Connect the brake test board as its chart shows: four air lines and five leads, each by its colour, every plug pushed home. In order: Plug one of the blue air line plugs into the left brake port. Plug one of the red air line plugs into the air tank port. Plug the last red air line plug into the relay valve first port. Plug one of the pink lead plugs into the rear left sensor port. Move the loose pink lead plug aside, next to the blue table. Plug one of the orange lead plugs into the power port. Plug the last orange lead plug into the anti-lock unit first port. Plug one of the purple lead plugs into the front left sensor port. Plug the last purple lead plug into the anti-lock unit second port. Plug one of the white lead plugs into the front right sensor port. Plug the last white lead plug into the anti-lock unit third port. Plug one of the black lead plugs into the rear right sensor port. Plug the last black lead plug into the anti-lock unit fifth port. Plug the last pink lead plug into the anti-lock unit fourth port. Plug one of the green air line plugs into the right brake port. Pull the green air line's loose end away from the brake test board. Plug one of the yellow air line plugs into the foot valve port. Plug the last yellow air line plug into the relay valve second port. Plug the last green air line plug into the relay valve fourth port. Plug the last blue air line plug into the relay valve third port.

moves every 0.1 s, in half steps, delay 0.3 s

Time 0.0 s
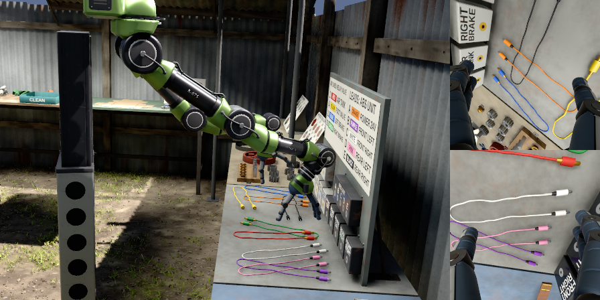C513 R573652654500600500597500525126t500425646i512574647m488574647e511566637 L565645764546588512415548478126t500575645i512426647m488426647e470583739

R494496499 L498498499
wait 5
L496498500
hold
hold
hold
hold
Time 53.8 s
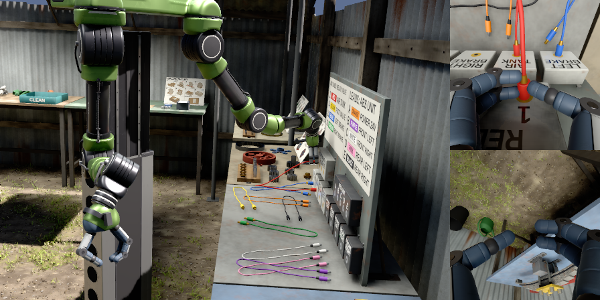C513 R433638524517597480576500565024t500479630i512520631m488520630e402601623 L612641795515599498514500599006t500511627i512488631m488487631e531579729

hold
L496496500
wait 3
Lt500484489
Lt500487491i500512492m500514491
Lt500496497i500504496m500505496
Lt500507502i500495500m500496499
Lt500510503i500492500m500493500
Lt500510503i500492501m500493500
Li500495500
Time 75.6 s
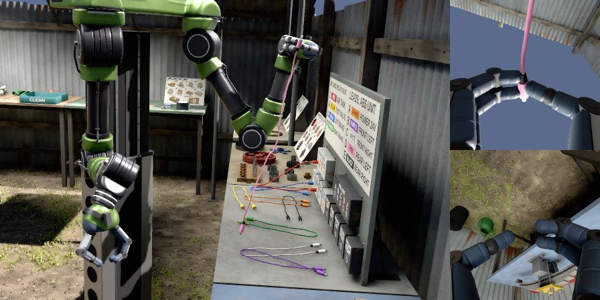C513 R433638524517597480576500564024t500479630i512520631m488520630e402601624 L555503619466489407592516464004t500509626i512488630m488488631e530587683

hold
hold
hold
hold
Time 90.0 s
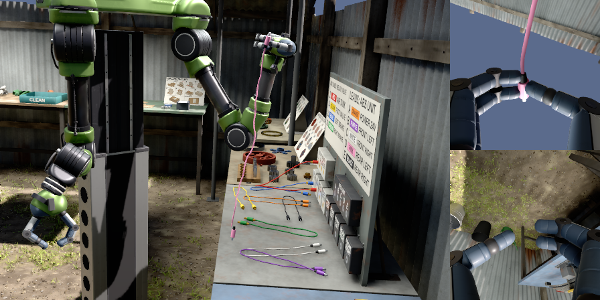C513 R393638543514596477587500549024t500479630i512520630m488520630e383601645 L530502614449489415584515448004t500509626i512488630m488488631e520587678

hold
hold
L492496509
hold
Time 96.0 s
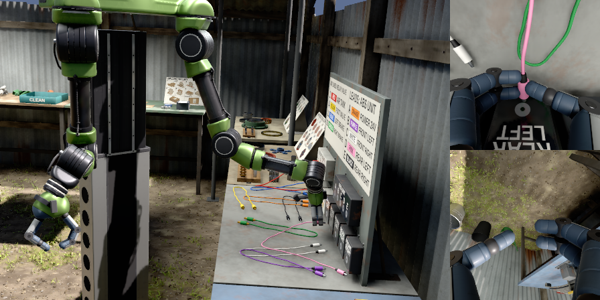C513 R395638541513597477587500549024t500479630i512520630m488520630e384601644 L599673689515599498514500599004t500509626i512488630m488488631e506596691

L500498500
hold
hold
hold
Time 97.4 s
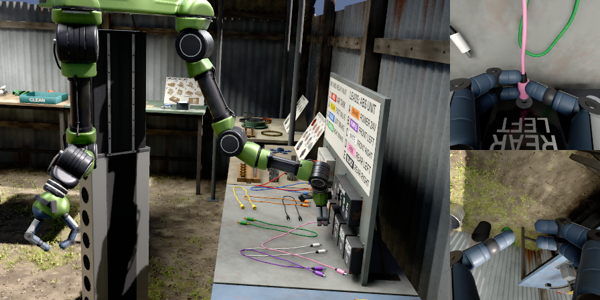C513 R395638541513597477587500549024t500479630i512520630m488520630e384601644 L604673688515599498514500599004t500509626i512488630m488488631e511594689

L523494500
L526494500
L524492499
hold
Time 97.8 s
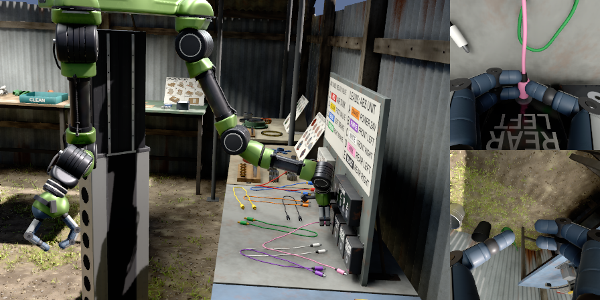C513 R395638541513597477587500549024t500479630i512520630m488520630e384601644 L606673688514599498514500599004t500509626i512488630m488488631e515592689

L517494499
L514498500
L510498499
L503496499
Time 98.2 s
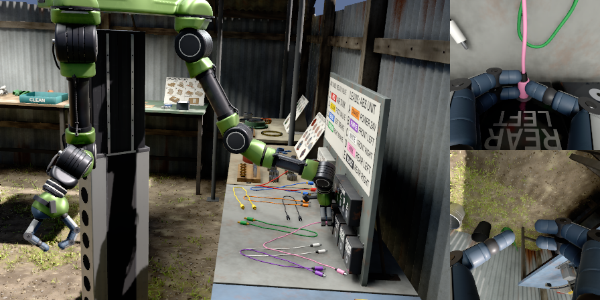C513 R395639540513597477587500549024t500479630i512520630m488520630e384601644 L607673688514599499514499599004t500509626i512488630m488488631e517591688

L497496501
L494496501
L494496501
hold
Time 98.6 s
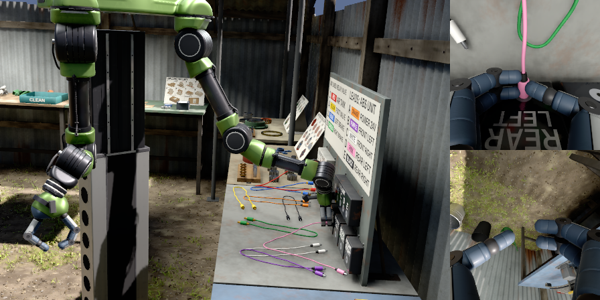C513 R394639540513597477587500549024t500479630i512520630m488520630e384601644 L607673688515599498514499599004t500509626i512488630m488488631e516592689

Lt500487491i500513492m500515491
Lt500490494i500511494m500512493
Lt500489493m500513492
Lt500487492i500513493m500514492
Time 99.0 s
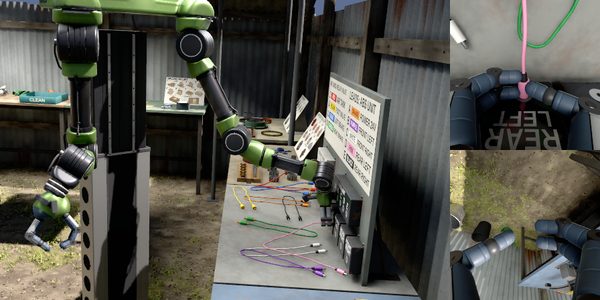C513 R395638541513597477587500549024t500479630i512520630m488520630e384601644 L607673688515599498514500599004t500509626i512488630m488488631e515592689

Lt500489493i500511493m500512492
Lt500498498i500504497m500505496
Lt500508502i500495500m500496499
Lt500512503i500492500m500492499
Lt500513503i500491500m500491500
L497498501t500507502i500495501m500494501
Lm500498501
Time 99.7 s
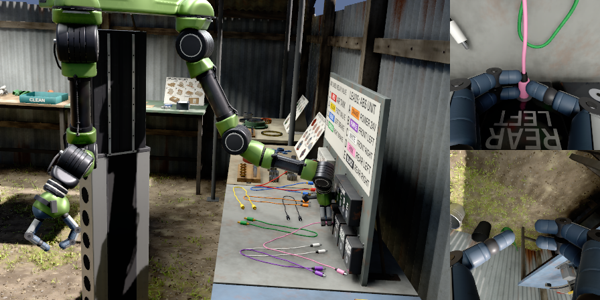C513 R395638541513597477587500549024t500479630i512520630m488520630e384601644 L607673688515599498514500599006t500511626i512487630m488487630e515592689

hold
L487490499t500499500m500501500
L463476498
L430466487496492500500
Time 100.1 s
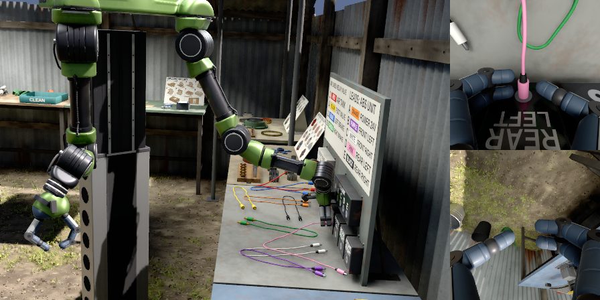C513 R395638541513597477587500549024t500479630i512520630m488520630e384601644 L606673688515599498514500599025t500522629i512480631m488479631e515593689

L397468469491476499500
L375478448487462499500
L362490434484454499500
L360502423482450498500
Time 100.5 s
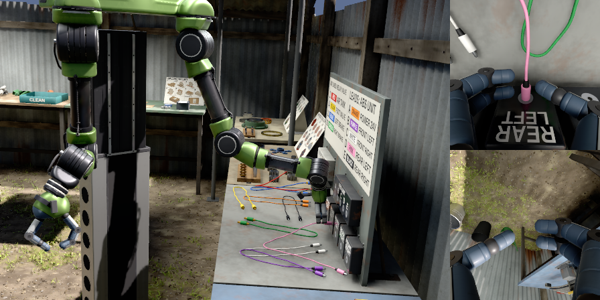C513 R395638541513597477587500549024t500479630i512520630m488520630e384601644 L600669687515599497512501599024t500521629i512480631m488480631e509595690

L362512419482450498500
L365522418482450498500
L369530423483450497500
L389540436486458496500
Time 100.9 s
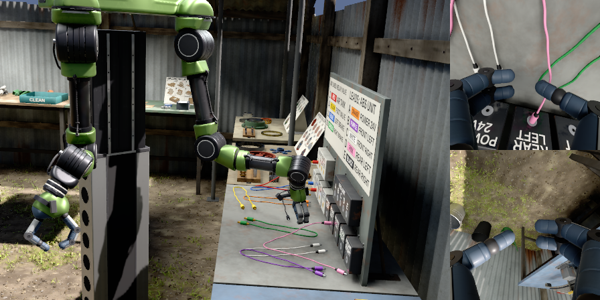C513 R395638541513597477587500549024t500479630i512520630m488520630e384601644 L577668676518598493486510598024t500521629i512480631m488480631e491601691

L421550456489470498500
L456546475494484499500
L480530490496492500500
hold
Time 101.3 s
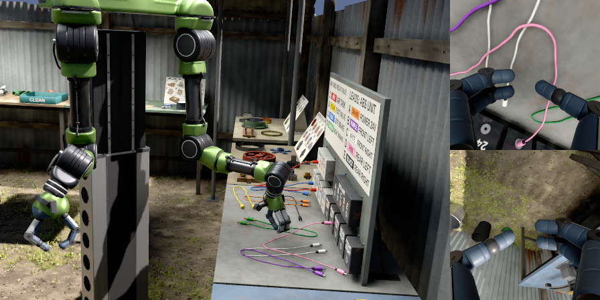C513 R395639540513597477587500549024t500479630i512520630m488520630e384601644 L556673663523597490460519590024t500521629i512480631m488480631e478603695

hold
hold
hold
L497514501
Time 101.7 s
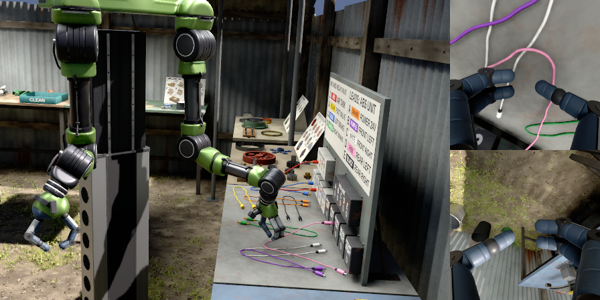C513 R395639540513597477587500549024t500479630i512520630m488520630e384601644 L553678661524596489456521587024t500521629i512480631m488480631e475603696

L497530501
L499540502
L496538502499500502500
L481526507
L460514515
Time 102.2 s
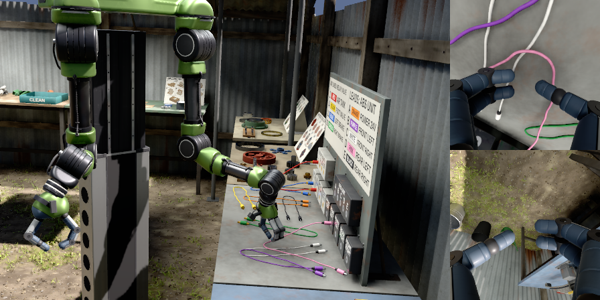C513 R395639540513597477587500549024t500479630i512520630m488520630e384601644 L553680661524596489456521587024t500521629i512480631m488480631e476603696

L438504520
L426500525
L420500526
L420500526t500502501
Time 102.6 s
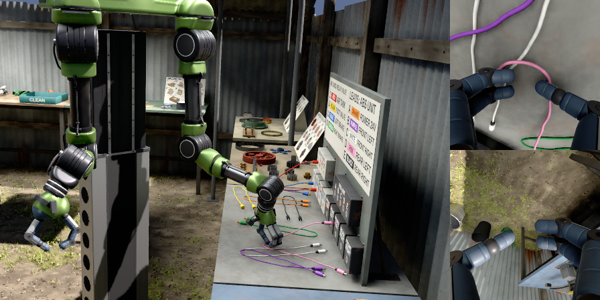C513 R395639540513597477587500549024t500479630i512520630m488520630e384601644 L550686662523597489455521587024t500521629i512480631m488480631e475603697

L426502525
L434498520
L458474514
L479450508
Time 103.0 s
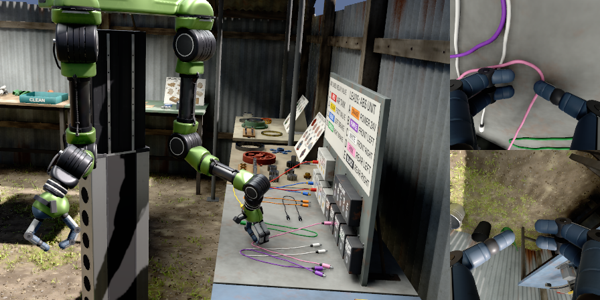C513 R395638541513597477587500549024t500479630i512520630m488520630e384601644 L538685666524596489456521587022t500519628i512480631m488480631e465602703

L493428503
L500418500t500499500
L500420500
L499428502
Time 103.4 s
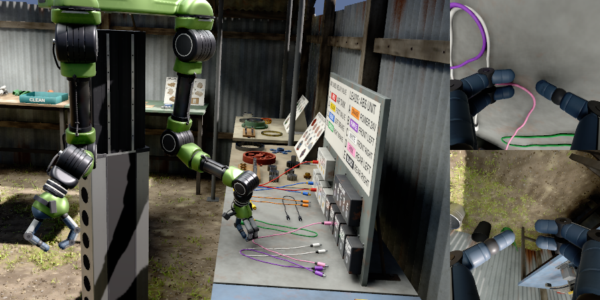C513 R395639540513597477587500549024t500479630i512520630m488520630e384601644 L530682668523597489456521587025t500522630i512480631m488480631e458601709

L499452502
hold
hold
hold
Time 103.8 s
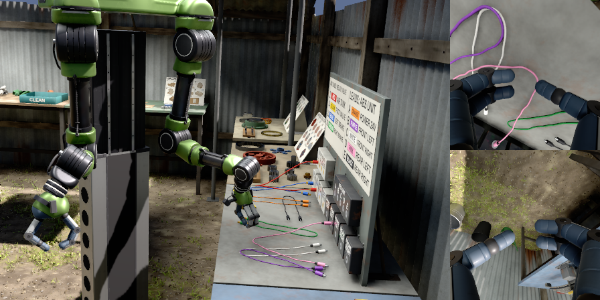C513 R395639540513597477587500549024t500479630i512520630m488520630e384601644 L530669668523597488456521587024t500521630i512480631m488480631e456600711

hold
hold
hold
hold
hold
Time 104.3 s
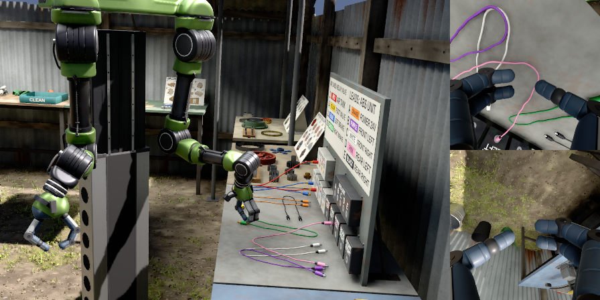C513 R395639540513597477587500549024t500479630i512520630m488520630e384601644 L530666668523597489456521587024t500521630i512480631m488480631e456600711

L524500484502512501500
L552502466506524501500
L587504443508540503500
L611506428511552502500
L625506415512558503500
L631504410513562501500
L631504410514562500500
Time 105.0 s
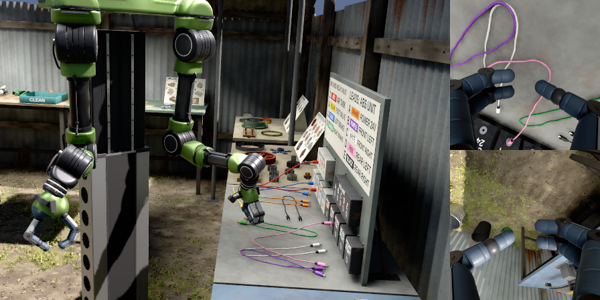C513 R395638541513597477587500549024t500479630i512520630m488520630e384601644 L537666664521597488466518592024t500521630i512480631m488480631e463602706

L629504413514562497500
L623506416514560497500
L617510422512556496500
L607516425510552495500
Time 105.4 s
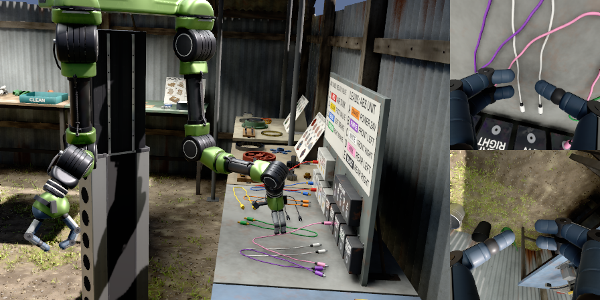C513 R395639540513597477587500549024t500479630i512520630m488520630e384601644 L559668648515598489500511599024t500521630i512480631m488480631e482602690

L597524435508548495500
L573534451505536496500
L548540468502524497500
L522532483
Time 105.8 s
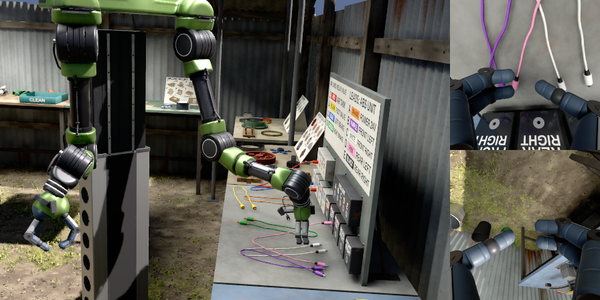C513 R395639540513597477587500549024t500479630i512520630m488520630e384601644 L579670634513599492534503594024t500521630i512480631m488480631e500596676

hold
L500504500
hold
hold
